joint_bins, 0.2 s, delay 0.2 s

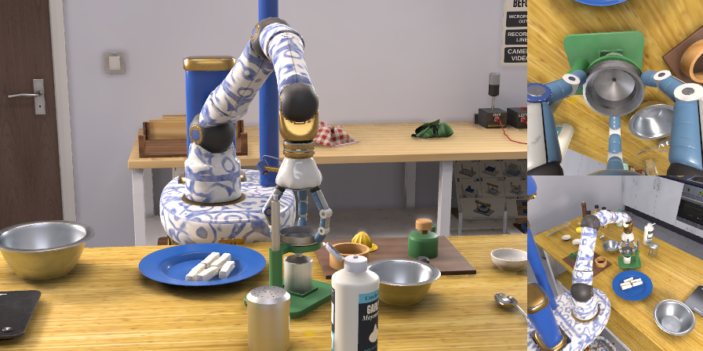R joints -40 39 -36 81 24 67 -105, 568 159 137, 1 0 -100, -28 96 0, 77, tips 0 -48 146, 39 22 147, -41 23 147. Torso joints 579. Base. Camera 2168 -21 641, -97 7 -24, 7 100 -1

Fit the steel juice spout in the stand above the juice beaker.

121 117 126 129 122 136 136 166 128 124 128 133 130 128 124 131 128 128 128 128 128
